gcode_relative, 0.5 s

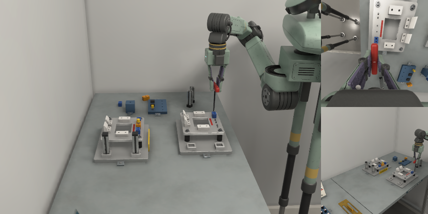R 475 6 170, 0 0 -100, 98 21 0, 14. Base. Camera 527 1350 669, 11 -91 -40, -99 -12 -1

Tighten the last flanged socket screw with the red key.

G91 G1 X0.3 Y-0.1 Z3.2 A-0.2 B0.5 C40.0 S0.1
